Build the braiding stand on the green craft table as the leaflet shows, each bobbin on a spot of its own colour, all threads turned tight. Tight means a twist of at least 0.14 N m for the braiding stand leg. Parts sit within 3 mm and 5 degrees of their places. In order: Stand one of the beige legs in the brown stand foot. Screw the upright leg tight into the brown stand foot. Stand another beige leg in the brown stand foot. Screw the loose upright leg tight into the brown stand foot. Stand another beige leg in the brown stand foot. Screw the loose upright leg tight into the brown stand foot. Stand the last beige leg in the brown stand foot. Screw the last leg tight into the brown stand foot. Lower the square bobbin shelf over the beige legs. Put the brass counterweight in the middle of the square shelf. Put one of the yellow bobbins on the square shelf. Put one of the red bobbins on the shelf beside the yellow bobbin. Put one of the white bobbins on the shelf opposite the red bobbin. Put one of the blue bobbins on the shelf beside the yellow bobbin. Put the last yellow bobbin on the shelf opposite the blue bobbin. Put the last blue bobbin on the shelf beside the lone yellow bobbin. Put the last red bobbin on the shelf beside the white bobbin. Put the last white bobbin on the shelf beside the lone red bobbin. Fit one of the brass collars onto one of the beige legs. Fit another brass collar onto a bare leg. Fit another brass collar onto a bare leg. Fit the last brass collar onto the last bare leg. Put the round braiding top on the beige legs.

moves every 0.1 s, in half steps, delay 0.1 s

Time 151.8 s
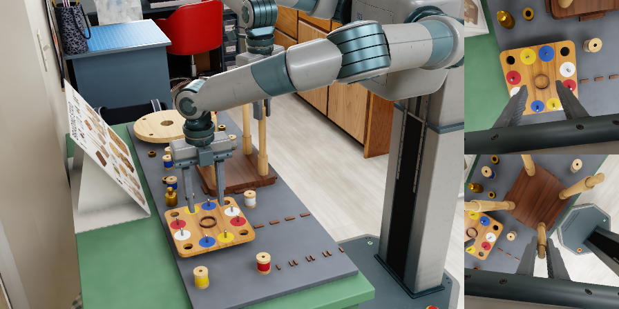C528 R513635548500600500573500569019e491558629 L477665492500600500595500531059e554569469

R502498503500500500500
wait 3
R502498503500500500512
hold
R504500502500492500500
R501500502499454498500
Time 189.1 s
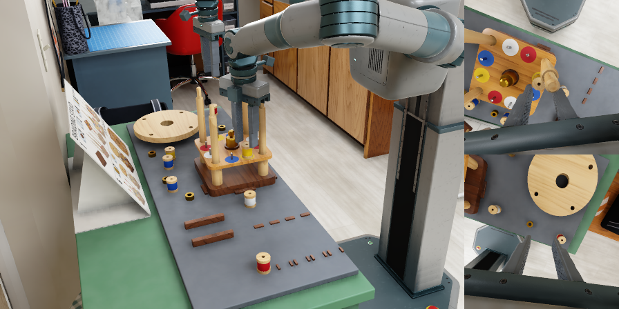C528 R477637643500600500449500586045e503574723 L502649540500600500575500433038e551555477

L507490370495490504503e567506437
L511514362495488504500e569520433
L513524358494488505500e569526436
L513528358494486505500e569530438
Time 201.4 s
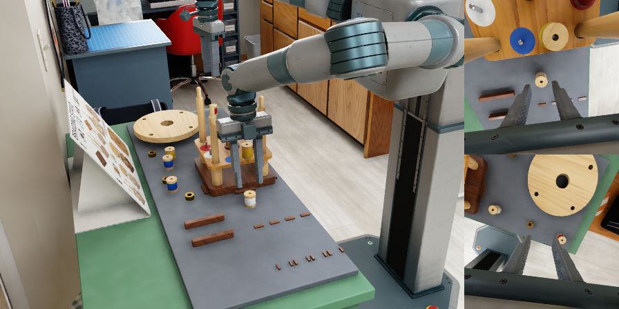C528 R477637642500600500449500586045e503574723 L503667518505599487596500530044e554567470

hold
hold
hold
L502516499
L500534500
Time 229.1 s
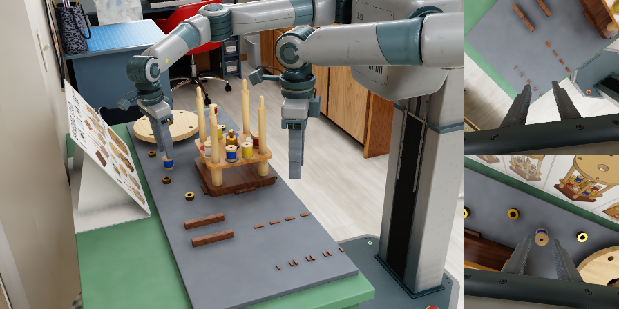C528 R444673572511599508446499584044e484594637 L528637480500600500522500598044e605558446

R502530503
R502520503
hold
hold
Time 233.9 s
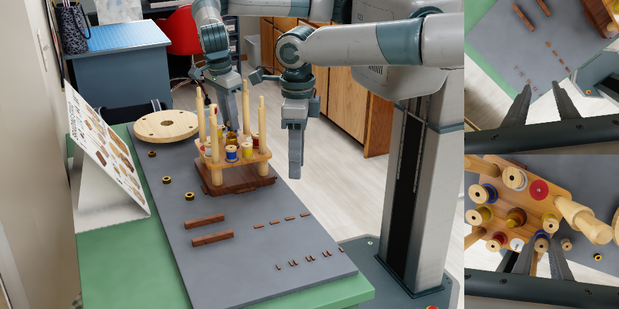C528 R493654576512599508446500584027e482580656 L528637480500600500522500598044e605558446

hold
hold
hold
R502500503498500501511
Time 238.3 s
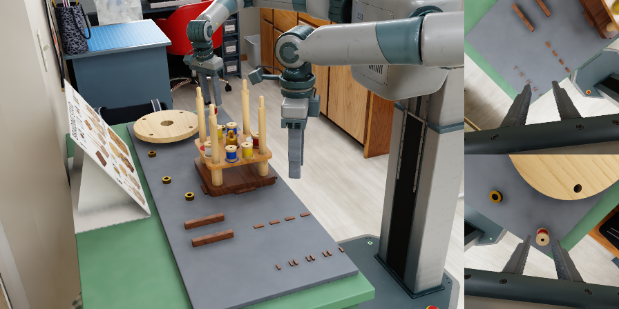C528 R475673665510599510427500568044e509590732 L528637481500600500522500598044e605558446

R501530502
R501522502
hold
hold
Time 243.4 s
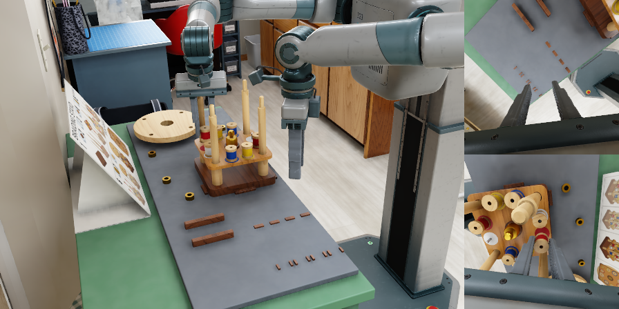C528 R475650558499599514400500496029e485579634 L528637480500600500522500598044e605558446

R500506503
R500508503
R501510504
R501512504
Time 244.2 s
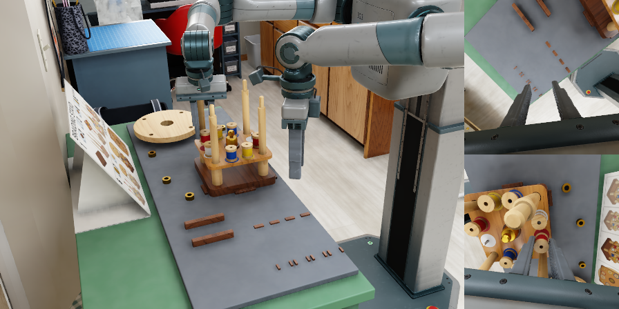C528 R474653558499599514400500496029e485580634 L528637480500600500522500598044e605558446

R501512504
R501512504
R501510504
hold
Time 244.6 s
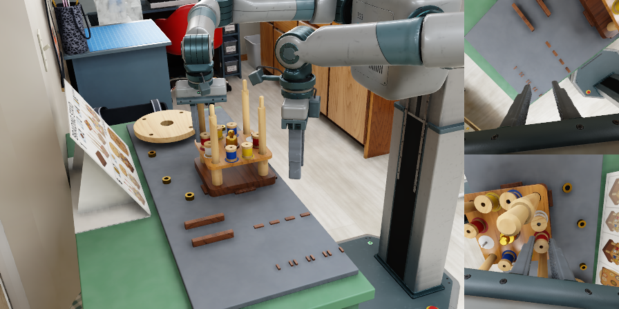C528 R474655558499599514400500496029e485582634 L528637480500600500522500598044e605558446

hold
hold
hold
R501500504500500500510
R501500504500500500509
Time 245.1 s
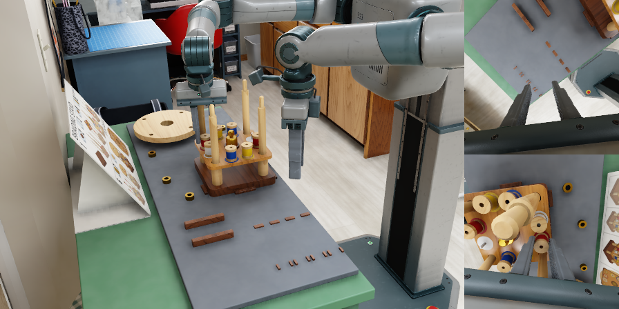C528 R474656558499599514400500496029e485582634 L528637480500600500522500598044e605558446

hold
hold
R503484500
R506462501
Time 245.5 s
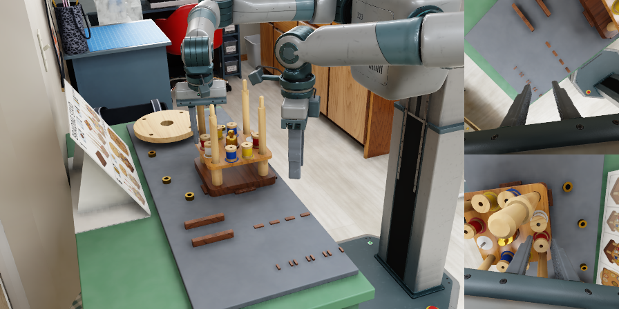C528 R474656559499599514400500496038e485582634 L528637480500600500522500598044e605558446

R524442501500502500500
R555434505500508500500
R573444529500514500503
R574464569500518500500
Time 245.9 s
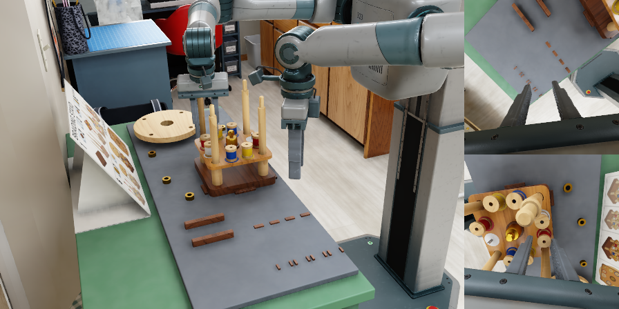C528 R476651558499599514400500497038e485578634 L528637480500600500522500598044e605558446

R558482609500520500500e484482599
R541494636500522500500e484488625
R531498649499522498500
R526498653500522497500
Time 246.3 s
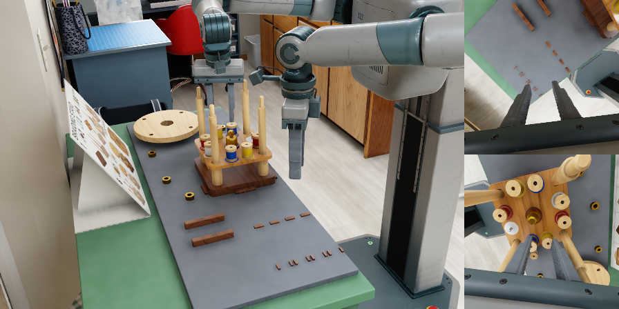C528 R486645568500599514400499506041e483575647 L528637480500600500522500598044e605558446

R524516644500520497503
R521544626502518499500
R515580597502512499500
R509610559502508499500
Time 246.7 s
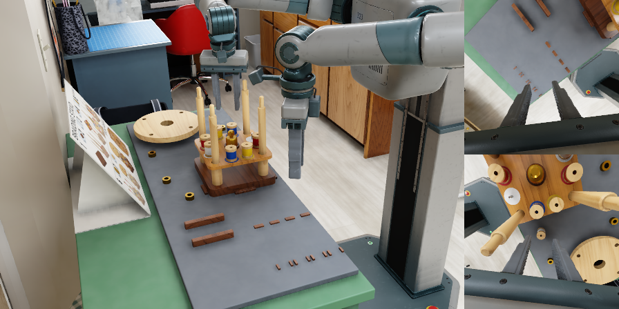C528 R491647593502599513402499518044e482576669 L528637481500600500522500598044e605558446

R505616529
R503606510e497560502
R504576505
R502544503
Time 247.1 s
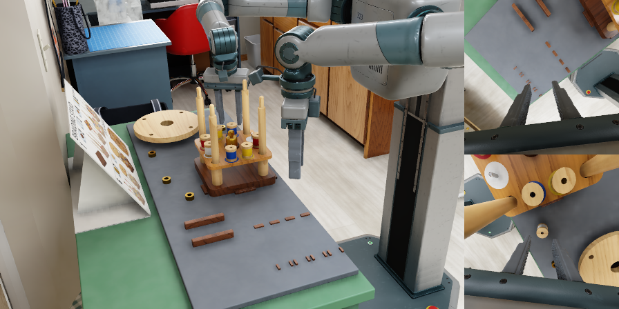C528 R491664600503599514402500522044e482586675 L528637480500600500522500598044e605558446

hold
hold
hold
hold
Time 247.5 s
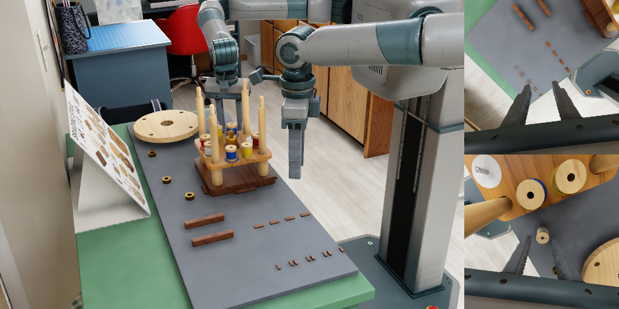C528 R492670601503599514402500522044e482589675 L528637480500600500522500598044e605558446

R500516500
R497532500
R497544500
R498544501
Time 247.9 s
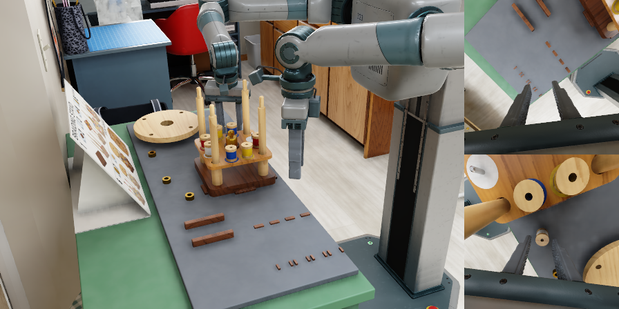C528 R491673600503599514402500522044e482590674 L528637480500600500522500598044e605558446

R501532502
R502518503
R501506502
hold
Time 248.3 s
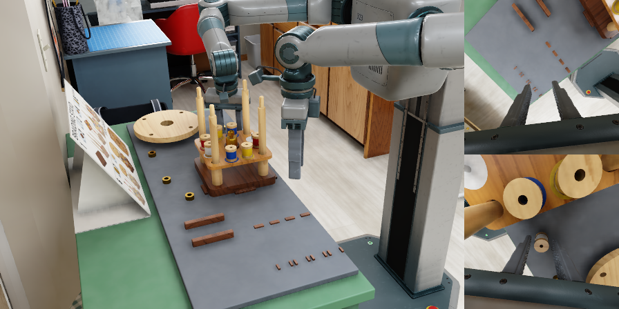C528 R491678600503599514402500522044e482594674 L528637480500600500522500598044e605558446

hold
R501498502499500498479
hold
hold
hold
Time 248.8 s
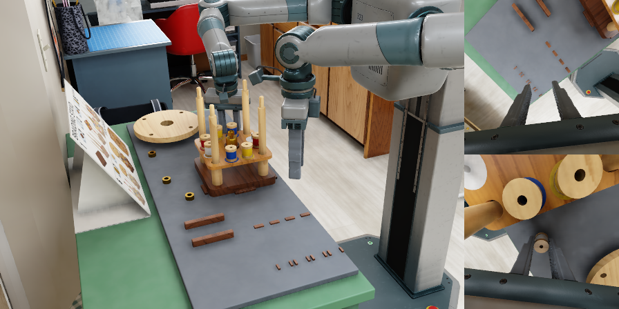C528 R491678600503599514402500522029e482594674 L528637480500600500522500598044e605558446

hold
hold
R501476504
R501450504501500502500
R498412501
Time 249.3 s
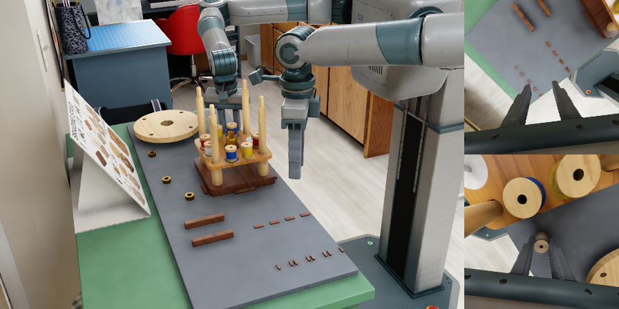C528 R491678600504599513402501522029e482594674 L528637480500600500522500598044e605558446

R498386497
R490368485500498500500e501422489
R484364470500494500500e502418473
R475374446500490500500
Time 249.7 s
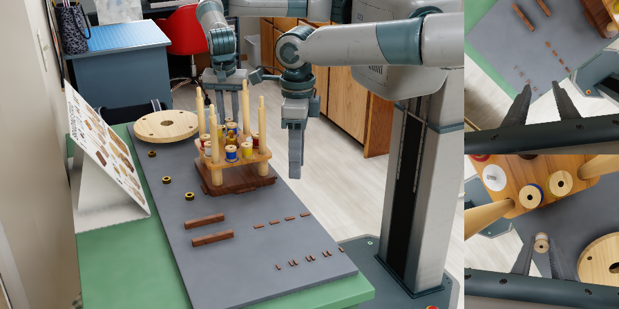C528 R490660599503599514402500521029e482585675 L528637480500600500522500598044e605558446

R474392421500486500500
R487418396500484500500
R505446377500482500500
R527468367500480500500
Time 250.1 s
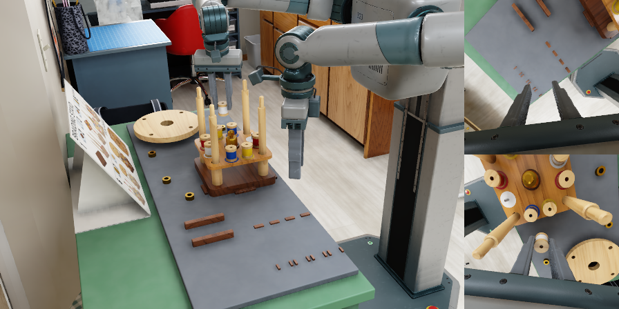C528 R486645589502599514401500516029e482574664 L528637480500600500522500598044e605558446

R549486372498480501500
R575494405498480501500
R596500445498480501500
R597514487498482501500
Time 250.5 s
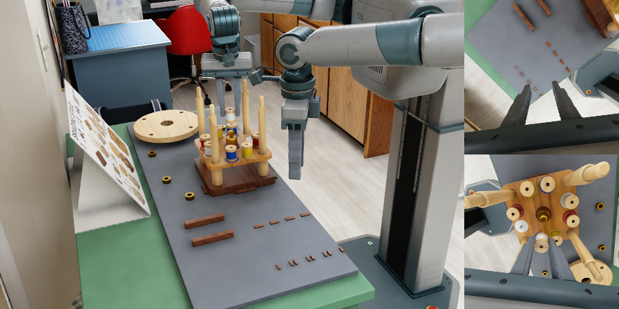C528 R494641567500599515400500504029e484572644 L528637480500600500522500598044e605558446

R584528516500486500500
R557544524499492498500e497522500
R533552520
R516540510
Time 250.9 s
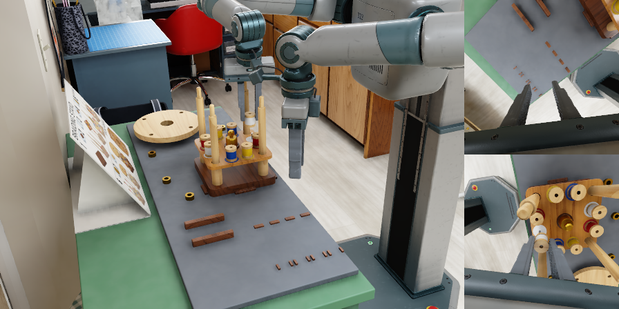C528 R506646568499599514400499496029e484573640 L528637481500600500522500598044e605558446

hold
R504508505
hold
hold
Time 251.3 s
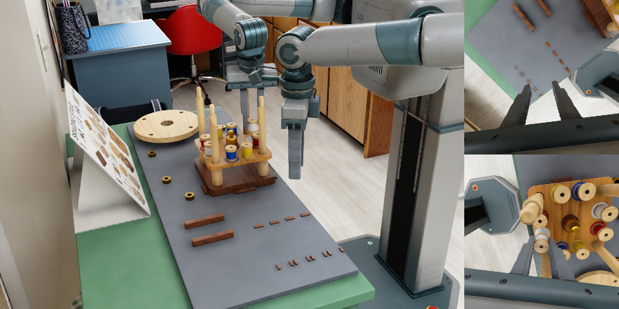C528 R507650568499599514400500496029e484576640 L528637480500600500522500598044e605558446

hold
hold
R498498501
R497500500
R497504500
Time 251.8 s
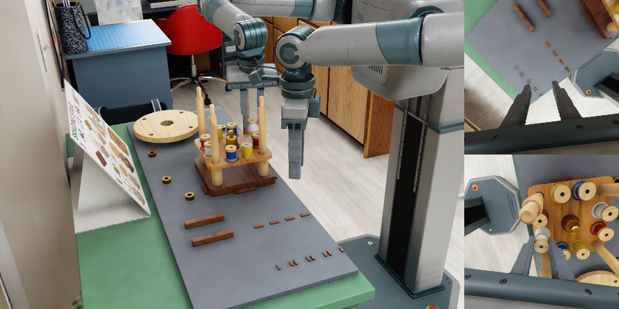C528 R507650569499599514400500496029e484576641 L528637480500600500522500598044e605558446

R500508500
R501512502
R502512503
R502512503
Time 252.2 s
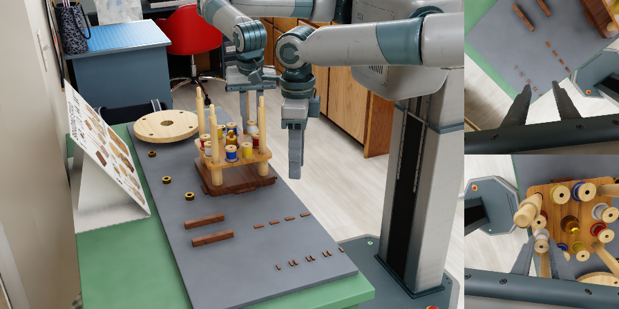C528 R507652568499599514400500496029e484577640 L528637480500600500522500598044e605558446

R501512504
R500512503
R500512503
R501512502
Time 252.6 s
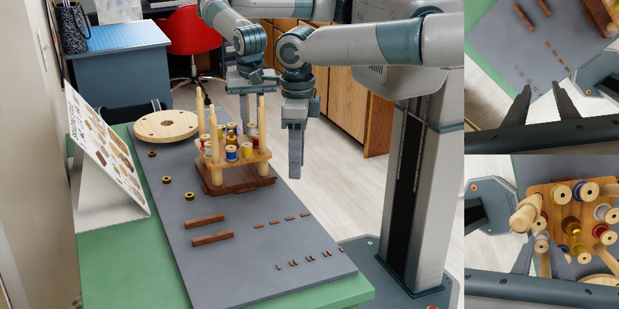C528 R507654568499599514400500496029e484578640 L528637480500600500522500598044e605558446

R502512503
R502508503
hold
hold
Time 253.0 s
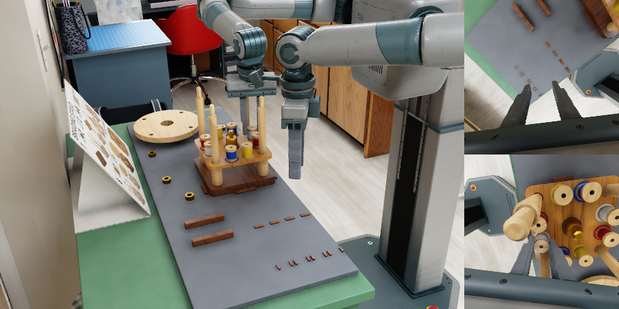C528 R507656568499599514400500496029e484580640 L528637480500600500522500598044e605558446

hold
R501500502500500500510
R501500502500500500509
hold
hold
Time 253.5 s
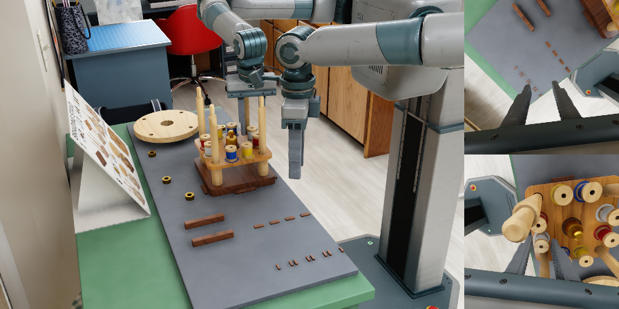C528 R507656568499599514400500496038e484580640 L528637480500600500522500598044e605558446

R501494504
R501472504
R500446503
R484414500
R463400498498500501500
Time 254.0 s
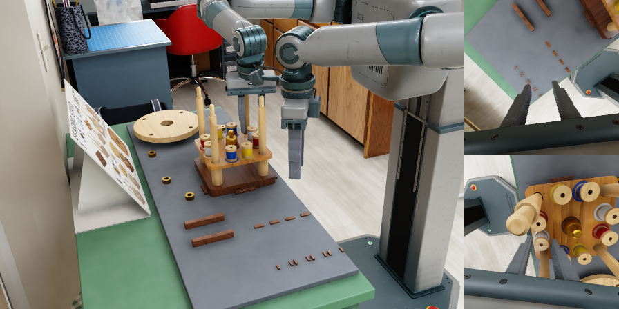C528 R507653568499599514400500496038e484578640 L528637480500600500522500598044e605558446

R428420506496500501500
R400456522494500499500
R407496560492500499500
R430522598
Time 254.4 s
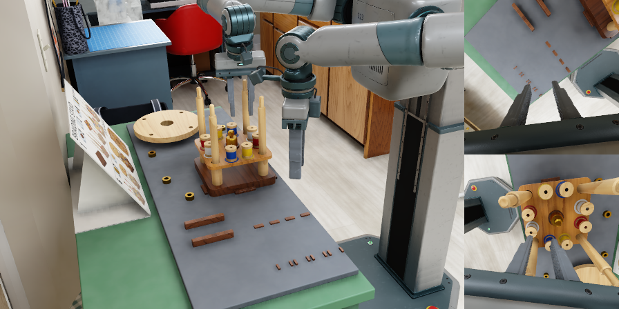C528 R500641568499599513400500496038e484572644 L528637480500600500522500598044e605558446

R459538629493500501500e490528640
R476542641493500501500e499526654
R484544645493500501500
R487544645493500501500
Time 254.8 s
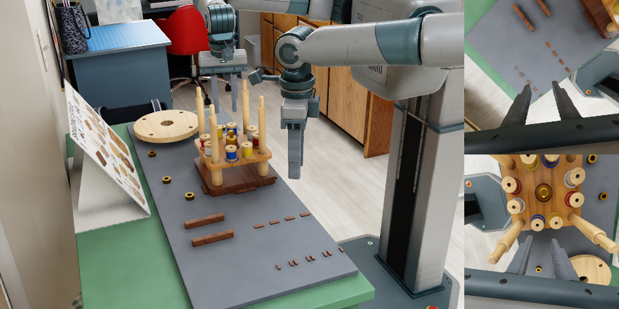C528 R489644583500600509400500496038e482576665 L528637481500600500522500598044e605558446

R487546645494500499500
R487546648494500499500
R487546648494500499500
R487548645494500499500
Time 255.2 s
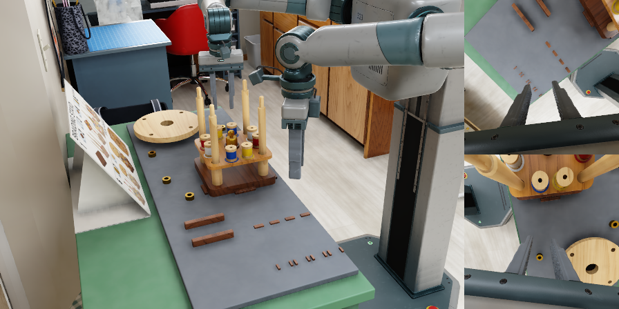C528 R486651605499600505400500496038e486581690 L528637480500600500522500598044e605558446

R489562628494500499500
R492576603494500499500e550540603
R496582569
R498576537
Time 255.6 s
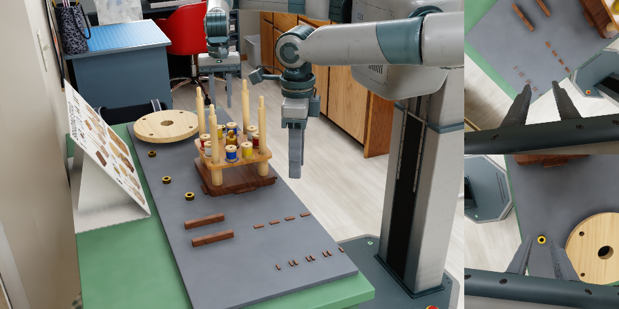C528 R484662629500600501400500496038e495588712 L528637481500600500522500598044e605558446

R500554516
hold
hold
hold
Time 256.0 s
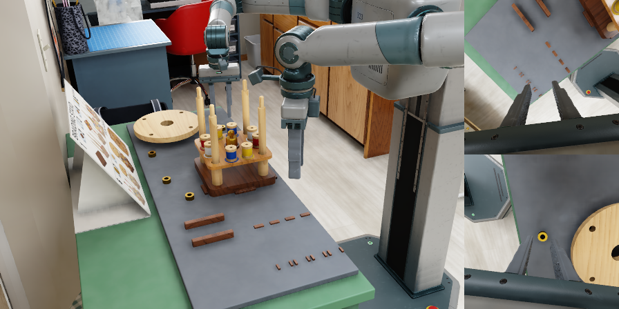C528 R483671633500600500400500496038e497592716 L528637481500600500522500598044e605558446

hold
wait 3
R502498499
hold
R502500499
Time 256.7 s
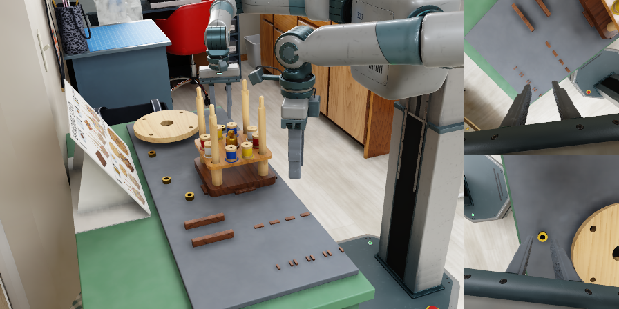C528 R483672633500600500400500496038e497592716 L528637481500600500522500598044e605558446

hold
hold
R500514500
R497530500
R497540500
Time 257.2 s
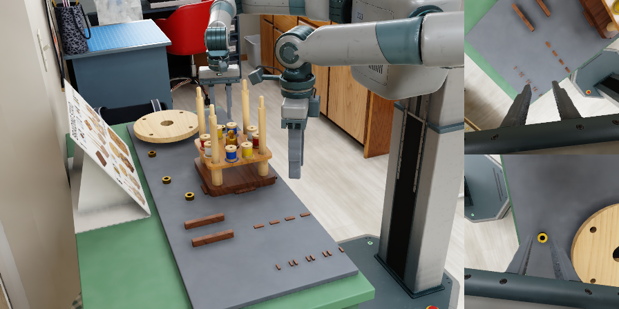C528 R483673633500600500400500496038e497593716 L528637481500600500522500598044e605558446

R498542501
R500540500
R501538502
R503526500
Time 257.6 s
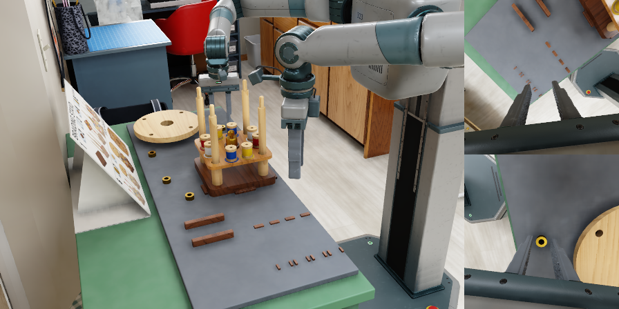C528 R483680633500600500400500496038e497596715 L528637481500600500522500598044e605558446

hold
hold
R501500502
hold
R501498502500500500479
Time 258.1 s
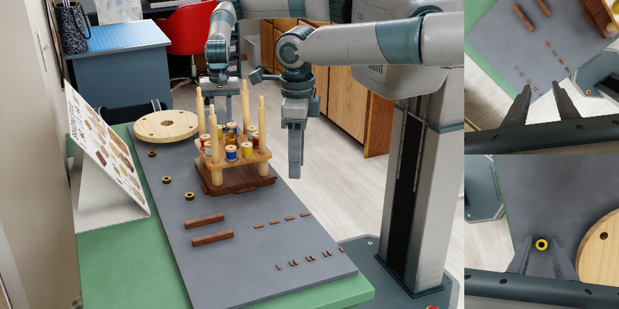C528 R483683633500600500400500496038e497598715 L528637481500600500522500598044e605558446

hold
hold
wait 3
R503476498
R507452492
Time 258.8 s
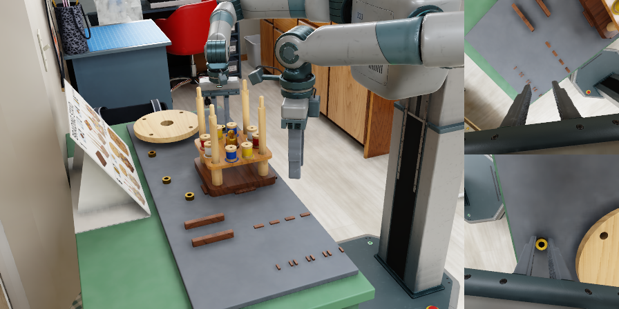C528 R483683633500600500400500496023e497598715 L528637481500600500522500598044e605558446

R513420477e488458484
R519398462
R524382446
R526376436
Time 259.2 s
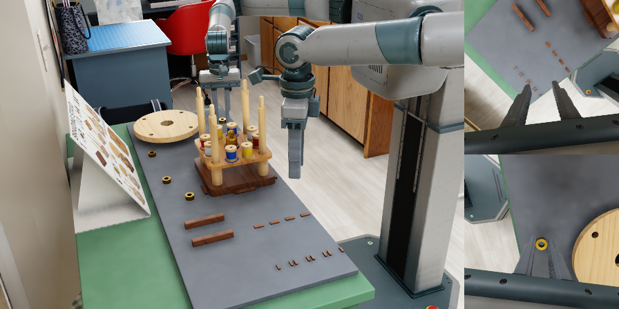C528 R484673630500600500400500496023e496593713 L528637481500600500522500598044e605558446

R528376432
R530376431
R531378430e475428433
R531378430
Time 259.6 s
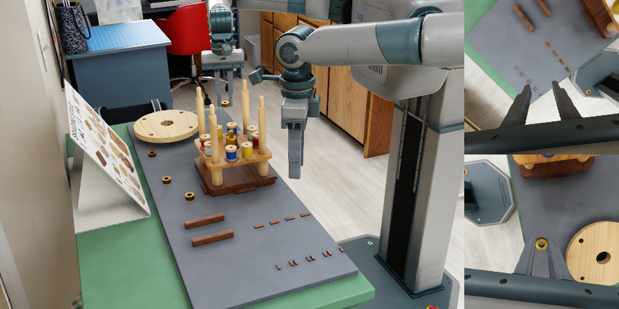C528 R488654619500600500400500496023e491584704 L528637481500600500522500598044e605558446

R531376430
R531378430
R532378427
R535382424
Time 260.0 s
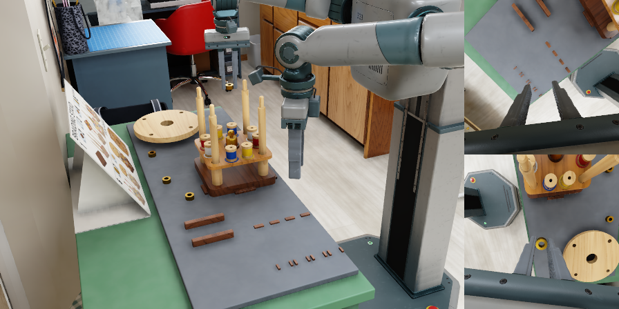C528 R492635608500600500400500496023e488572693 L528637481500600500522500598044e605558446

R537394415e497426406
R541410404
R542442398
R543472400
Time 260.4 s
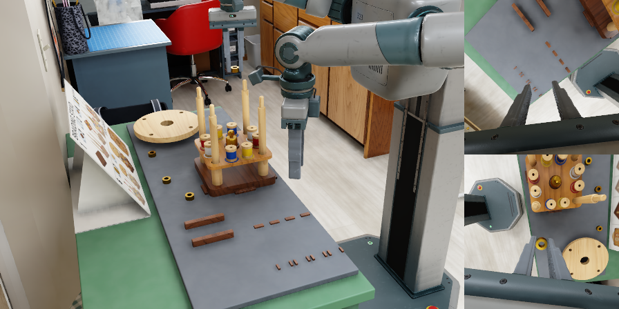C528 R497618595500600500400500496023e487560678 L528637481500600500522500598044e605558446

R534506420
R524524446
R513526472
hold
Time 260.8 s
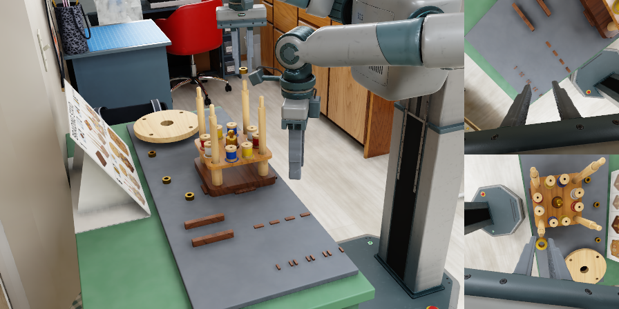C528 R503616580500600501400500496023e486557663 L528637480500600500522500598044e605558446

hold
hold
hold
hold
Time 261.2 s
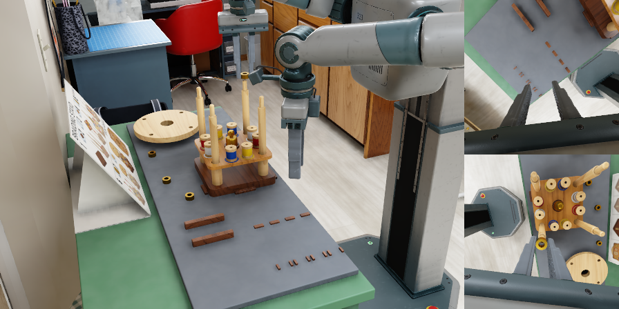C528 R503618579500600500400500496023e486558662 L528637481500600500522500598044e605558446

hold
R502500506
R501500507
hold
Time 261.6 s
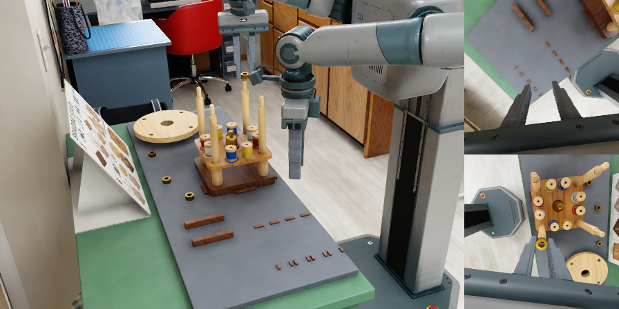C528 R503618579500600500400500496023e486558661 L528637480500600500522500598044e605558446

hold
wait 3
R500502500
R500506500
R500510500
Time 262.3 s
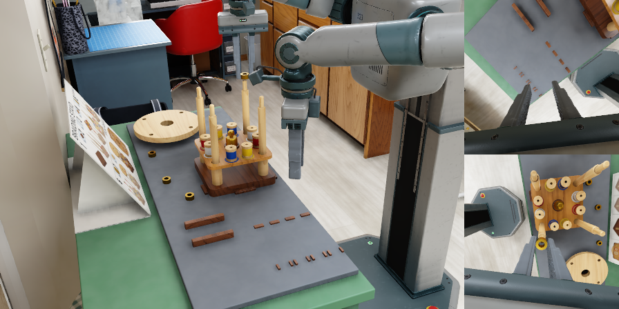C528 R503618579500600500400500496023e486558662 L528637480500600500522500598044e605558446

R501512502
R502512503
R502512503
R502512503
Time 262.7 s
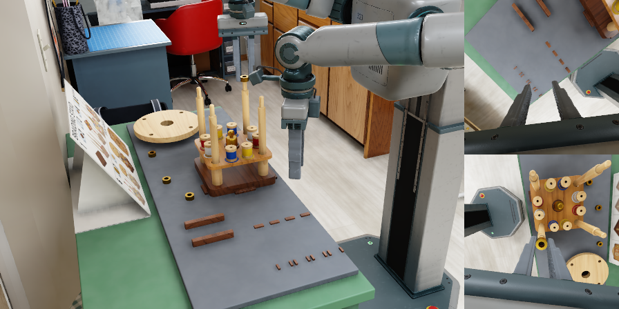C528 R503620579500600500400500496023e486559662 L528637480500600500522500598044e605558446

R502512503
R501512502
R501512502
R501512502
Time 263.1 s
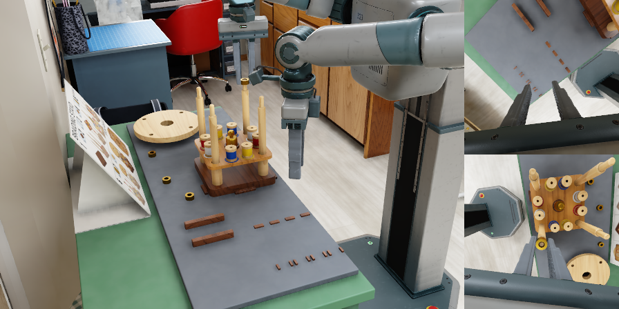C528 R503622579500600500400500496023e485561661 L528637480500600500522500598044e605558446

R502512503
R502512503
R501512504
R501512504
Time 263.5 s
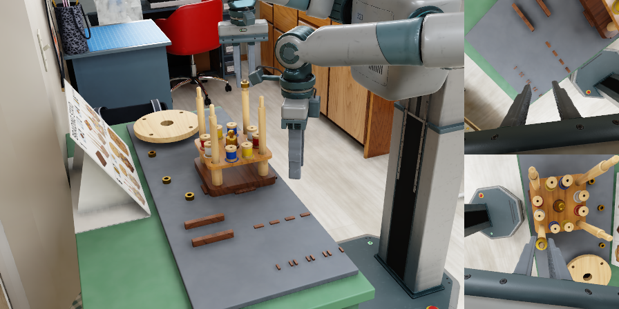C528 R503625579500600500400500496023e485562661 L528637480500600500522500598044e605558446

R500510503
R501506502
hold
hold
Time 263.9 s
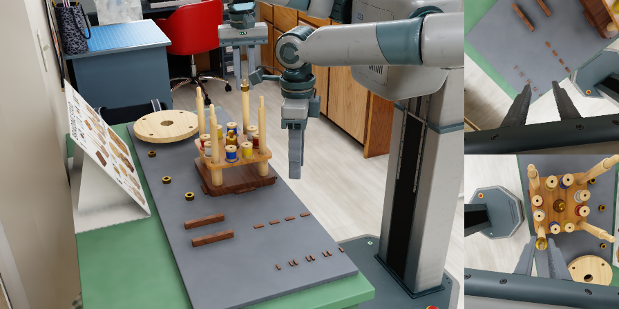C528 R503627579500600500400500496023e485563661 L528637480500600500522500598044e605558446

hold
R502500503498500501510
R501500504498500501509
hold
